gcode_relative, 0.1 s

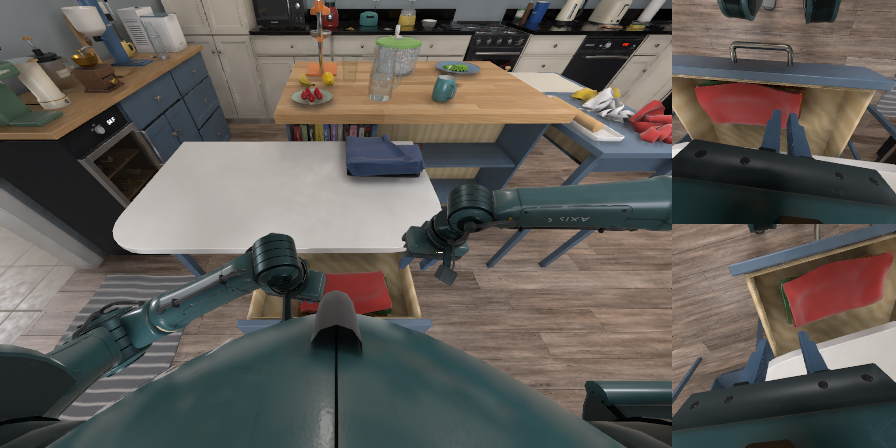R 383 -182 882, 11 14 -98, 0 99 14, 41. L 314 67 855, 15 -9 -98, 18 98 -7, 10. Base. Head 0 49. Camera 107 0 1338, 66 0 -75, 0 -100 0

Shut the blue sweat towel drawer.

T2 G91 G1 X-9.8 Y-8.5 Z-5.3 A-0.1 B-0.6 C0.0 S10.1
